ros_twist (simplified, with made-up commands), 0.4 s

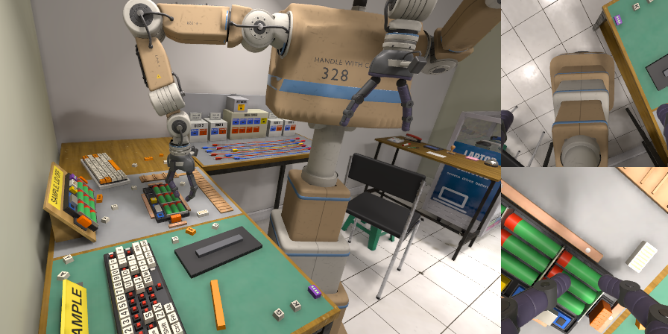R 78 -474 58, -4 4 -100, 50 87 2, 24, tips 0 -21 146, 0 20 147. L 283 -26 380, 0 0 -100, 0 -100 0, 126, tips 0 75 146, 0 -74 147. Base. Camera 827 -379 482, -91 14 -38, 10 99 11

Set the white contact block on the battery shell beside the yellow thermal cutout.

right_twist: {linear: {x: 0.045, y: 0.137, z: -0.010}, angular: {x: -0.12, y: -0.05, z: -1.20}}
right_gripper: {position: 0.024}
right_thumb: {thumb_x: 0.000, thumb_y: 0.000, thumb_z: 0.000}
right_index: {index_x: 0.000, index_y: 0.000, index_z: 0.000}
left_twist: {linear: {x: 0.000, y: 0.000, z: 0.000}, angular: {x: 0.00, y: 0.00, z: 0.00}}
left_gripper: {position: 0.126}
left_thumb: {thumb_x: 0.000, thumb_y: 0.000, thumb_z: 0.000}
left_index: {index_x: 0.000, index_y: 0.000, index_z: 0.000}
cmd_vel: {linear: {x: 0.000, y: 0.000}, angular: {z: 0.000}}
